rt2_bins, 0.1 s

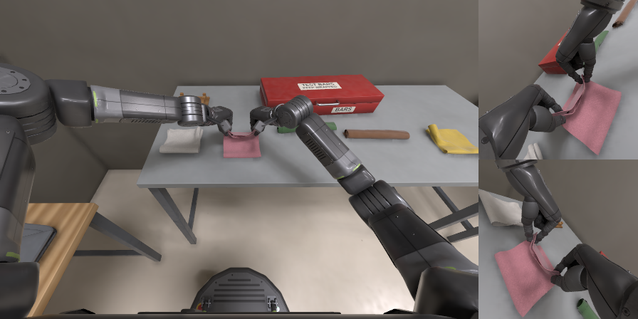R 602 -61 940, 18 11 -98, 82 53 21, 0, tips 15 39 125, 18 53 126, 6 45 63, -10 43 56, -22 42 51. L 601 46 941, 17 -11 -98, -83 51 -21, 0, tips 16 -39 125, 19 -53 126, 6 -45 63, -10 -43 56, -22 -42 51. Base. Head 0 49. Camera 85 0 1397, 64 0 -77, 0 -100 0

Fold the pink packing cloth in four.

0 129 128 127 127 130 128 255 128 128 128 128 128 128 128 128 128 128 128 128 128 128 128 130 128 127 129 129 128 255 128 128 128 128 128 128 128 128 128 128 128 128 128 128 128 128 128 128 128 128
